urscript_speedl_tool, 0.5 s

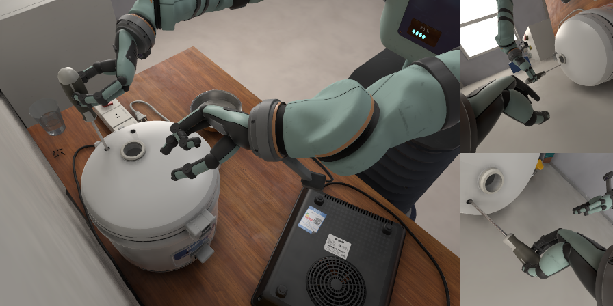R -230 381 399, -88 14 -46, 47 5 -88, 23, tips 15 20 104, 20 56 106, 5 55 105. L -66 351 248, -81 47 -36, 41 0 -91, 15, tips 13 -20 104, 13 -59 105, 5 -37 62. Camera 778, 1 80 59, 100 -1 0

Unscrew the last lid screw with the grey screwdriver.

speedl(in_tool([-0.004, 0.013, 0.029, 1.56, 0.10, 0.10]), a=5) # right
rq_move(228) # right
set_thumb([-0.002, 0.001, 0.000]) # right
set_index([0.000, 0.000, 0.000]) # right
set_middle([0.000, 0.000, 0.000]) # right
speedl(in_tool([0.000, 0.000, 0.001, 0.00, 0.00, 0.00]), a=5) # left
rq_move(207) # left
set_thumb([0.000, 0.000, 0.000]) # left
set_index([0.000, 0.000, 0.000]) # left
set_middle([0.000, 0.000, 0.000]) # left
